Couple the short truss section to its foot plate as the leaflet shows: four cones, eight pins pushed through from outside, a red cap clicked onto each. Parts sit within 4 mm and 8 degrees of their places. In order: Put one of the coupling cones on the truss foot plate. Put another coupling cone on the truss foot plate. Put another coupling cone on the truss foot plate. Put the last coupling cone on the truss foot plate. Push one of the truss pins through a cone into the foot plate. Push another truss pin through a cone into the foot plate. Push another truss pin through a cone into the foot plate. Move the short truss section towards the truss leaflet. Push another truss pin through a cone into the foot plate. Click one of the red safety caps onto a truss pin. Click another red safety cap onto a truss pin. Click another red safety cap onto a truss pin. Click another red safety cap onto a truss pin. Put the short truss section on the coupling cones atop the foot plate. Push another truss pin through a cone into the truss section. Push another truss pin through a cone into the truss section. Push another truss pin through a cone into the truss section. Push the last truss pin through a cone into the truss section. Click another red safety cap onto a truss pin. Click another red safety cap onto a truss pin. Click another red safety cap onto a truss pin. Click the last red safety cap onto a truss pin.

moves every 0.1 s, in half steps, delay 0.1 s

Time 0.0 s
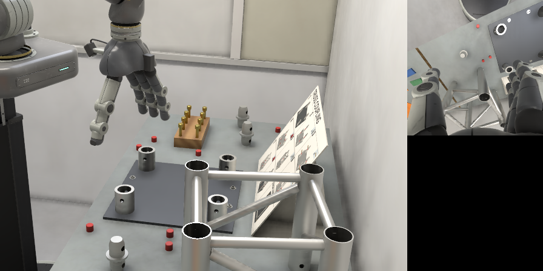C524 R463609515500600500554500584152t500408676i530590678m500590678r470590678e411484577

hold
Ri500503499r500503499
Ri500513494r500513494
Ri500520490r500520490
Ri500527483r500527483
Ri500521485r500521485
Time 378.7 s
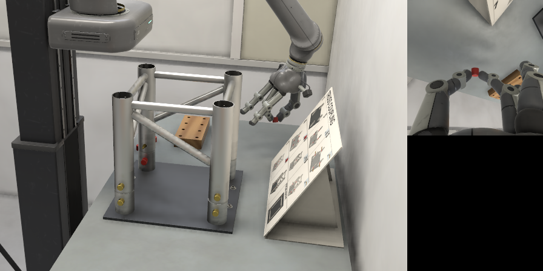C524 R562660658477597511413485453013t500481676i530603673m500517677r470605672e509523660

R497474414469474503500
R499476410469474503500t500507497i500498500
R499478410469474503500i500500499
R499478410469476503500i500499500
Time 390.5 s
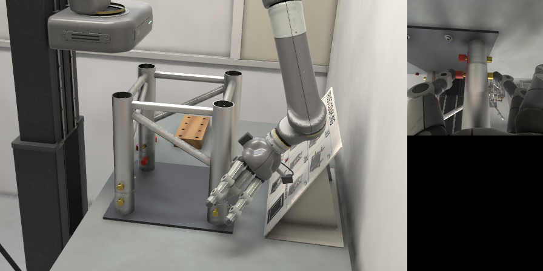C524 R516667548433574508487499401079t500446676i530624657m500549678r470623658e530532584

R500500500i500490508m500465492r500492506
Ri500494505m500466493r500492506
Rt500520497i500495503m500470494r500492506
Rt500518498i500497502m500472495r500492505
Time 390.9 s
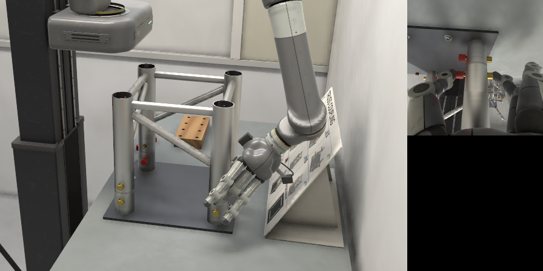C524 R516667548433574508487499401076t500448676i530611668m500547678r470613666e530532584

Rt500517498i500497502m500474495r500492505
Rt500516498i500495503m500475496r500492505
Rt500515498i500497502m500476496r500492505
Ri500498501m500477496r500492504
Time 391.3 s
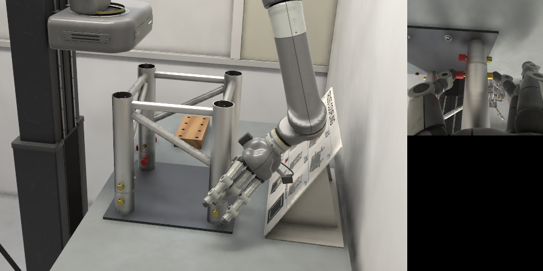C524 R516667548433574508487499401077t500448676i530606671m500548678r470604672e530532584

Ri500498501r500495502
Rt500515499r500497501
Ri500497501r500497501
Ri500497501
Ri500497501
Ri500495502
Rt500508500i500499501m500488499
Rt500501500i500502499m500499500r500501500
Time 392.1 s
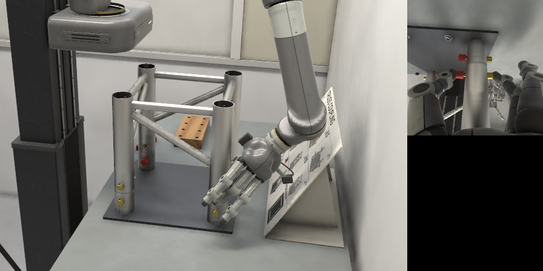C524 R516667548433574508487499401077t500447676i530598675m500548678r470595676e530532584

Rt500499500m500501500
Rt500497500m500502500
Rt500496500m500503500r500499500
Rt500492500i500507496m500509500r500508496
Rt500494500i500515491r500517490
Rt500497500i500516489m500505500r500517490
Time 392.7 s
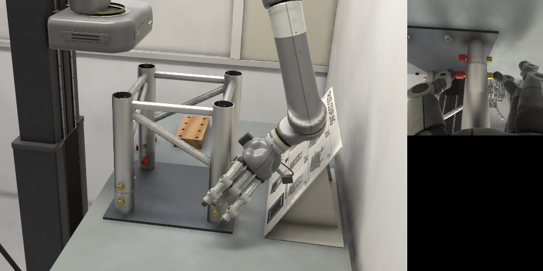C524 R516667548433574508487499401084t500444676i530601673m500551678r470596676e530532584

Ri500514489r500516489
Ri500510492r500513491
Rr500510492
Ri500504497r500506495
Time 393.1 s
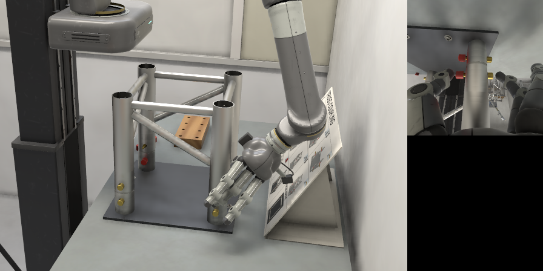C524 R516667548433574508487499401095t500440676i530621660m500558678r470618662e530532584

hold
hold
R507488499
R514474496
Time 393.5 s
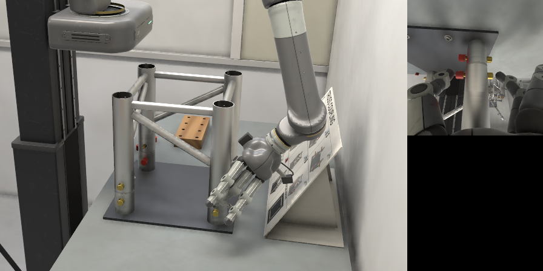C524 R516667548433574508487499401094t500440676i530625657m500558678r470624657e530532584

R521460495
R527448497
R529436502499500497500
R526426510499500493500
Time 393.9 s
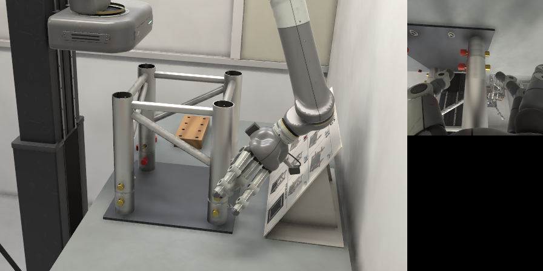C524 R520658547433574508487499401094t500440676i530625657m500558678r470624657e529526585

R521414521500500491500e477414517
R517404528499500490500e468404521
R516402529499500490500e462406527
R517402532499502490500e459410530
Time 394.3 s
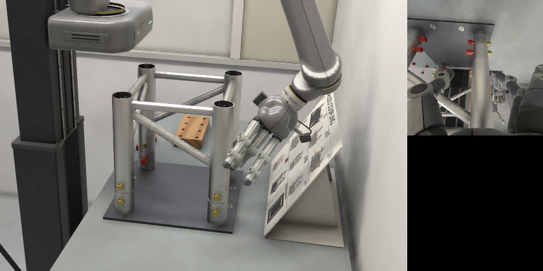C524 R526640551439579507487499401094t500440676i530625657m500558678r470624657e524507590

R517404532500502488500e454414530
R517404532500500488500
R516404534500500488500
R517404535500500488500
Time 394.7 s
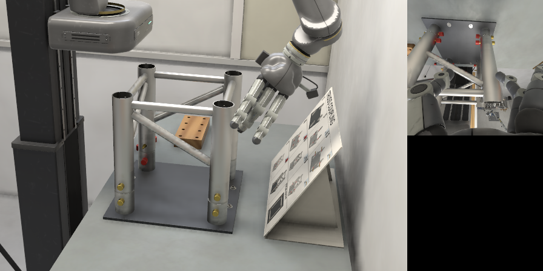C524 R529618558448585506487499401094t500440676i530625657m500558678r470624657e513487597

R517404535499500490500
R517404535499500490500
R517406535500500488500
R517410535500500488500
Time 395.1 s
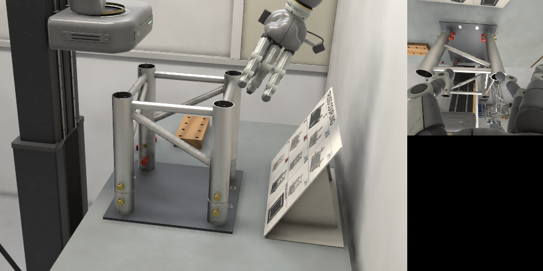C524 R533597566457590505486499401094t500440676i530625657m500558678r470624657e499471602

R514426528499500490500
R511448522499500493500
R506474510
hold
